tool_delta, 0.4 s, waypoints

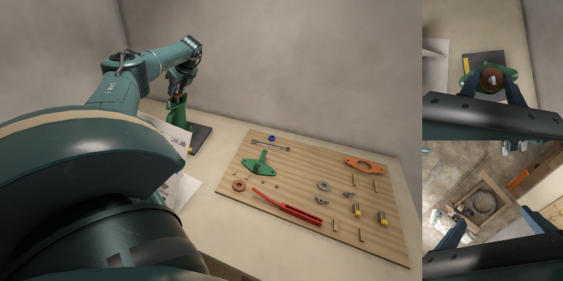R 489 189 -205, 0 100 0, -58 0 81, 110. L -141 380 766, -36 87 34, 68 0 73, 47. Base. Head 54 40. Camera 617, 0 64 76, 100 0 0

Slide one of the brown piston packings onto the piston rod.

L494499509500500500495 E500500
